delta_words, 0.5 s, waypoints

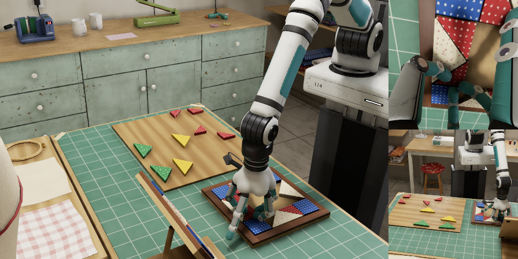R 153 702 862, 0 100 0, 96 0 -28, 19, tips 0 -18 132, 108 -35 134, 10 15 132, -10 14 133, -109 -35 132. Base. Camera 727, 0 47 88, 100 -1 0

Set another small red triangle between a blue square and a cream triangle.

R right 0 tipaway 0 close 16t500508500i505498495m495493500r505493500l497499497 B500500500
